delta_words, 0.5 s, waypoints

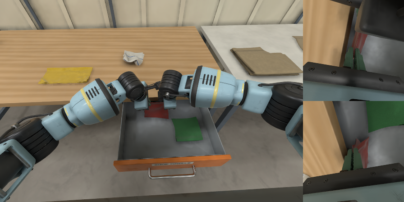R 77 513 415, 6 93 36, 5 36 -93, 3. L -16 512 410, 26 90 35, 5 35 -94, 5. Base. Head -3 50. Camera 1323, 0 77 64, 100 0 0

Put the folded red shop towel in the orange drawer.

R right 5 down 56 near 92 tipaway 5 close 3 L right 4 down 57 near 91 tipaway 5 tipleft 1 open 2
